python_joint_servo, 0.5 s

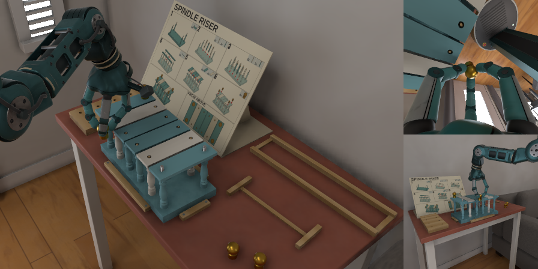R joints -63 21 80 -15 -82 -145, 274 376 168, -23 -13 -96, -85 -44 27, 22, tips 0 -18 152, 18 10 152, -17 10 152. Torso joints 823. Base. Camera 371 -430 763, 12 78 -62, 99 -15 1
arm.servo_j([-1.107, 0.367, 1.405, -0.255, -1.427, -2.526])
arm.gripper.move(0.022)
arm.move_thumb(0.000, -0.018, 0.152)
arm.move_index(0.018, 0.010, 0.152)
arm.move_middle(-0.017, 0.010, 0.152)
torso.move(0.823)
base.move(0.000, 0.000, 0.000)

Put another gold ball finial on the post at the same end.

arm.servo_j([-1.186, 0.661, 0.974, -0.091, -1.205, -2.933])
arm.gripper.move(0.007)
arm.move_thumb(0.000, -0.009, 0.148)
arm.move_index(0.008, 0.000, 0.146)
arm.move_middle(-0.007, 0.003, 0.146)
